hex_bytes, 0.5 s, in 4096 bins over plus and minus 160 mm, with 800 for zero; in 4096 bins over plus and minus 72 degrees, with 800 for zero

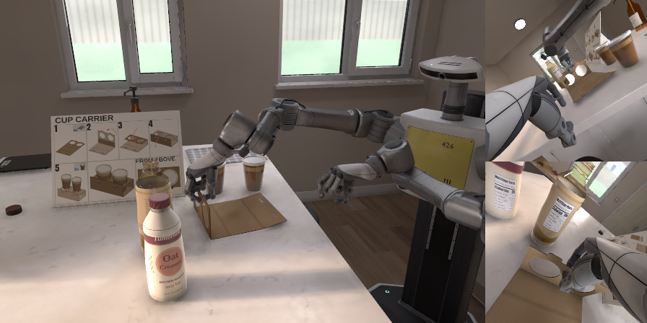R -116 465 925, -1 100 -1, -97 -1 -24, 0, tips 20 49 120, 19 63 122, 7 47 72, -11 44 65. L 246 476 945, -46 88 -9, 86 47 19, 21, tips 15 -25 122, 17 -77 124, 7 -47 80, -11 -44 71. Base. Camera 540, 0 35 94, 100 1 0

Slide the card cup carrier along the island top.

9564A37F780780783CFFF8038117FE7FE7DC7F980080D7DD80080A7DC7FB8077F9800800800CC8800800800800800800800800800800800800800800800
